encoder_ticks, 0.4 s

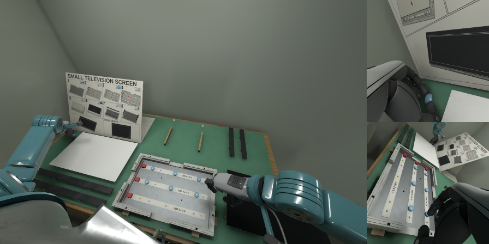R joints 60 36 -76 131 53 -62 12, 319 -6 93, 1 5 -100, 22 97 5, 12, tips 18 28 106, 18 66 108, 6 44 74. L joints -6 46 40 74 22 -59 33, 303 762 6, 2 6 -100, -39 -92 -6, 7, tips 17 -31 106, 18 -62 108, 7 -43 74. Torso joints 314. Base. Head 25 44. Camera 140 35 554, 65 31 -69, 43 -90 0
2728,2460,1178,3537,2655,1341,2187,12,18,28,106,18,66,108,6,44,74,1979,2569,2500,2887,2298,1377,2424,7,17,-31,106,18,-62,108,7,-43,74,314,0,0,2048,2338,2546

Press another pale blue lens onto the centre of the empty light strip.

2728,2460,1178,3537,2655,1341,2187,12,17,28,106,18,67,108,6,44,74,1968,2574,2514,2917,2302,1350,2427,6,17,-31,105,18,-59,106,7,-43,73,314,0,0,2048,2338,2546
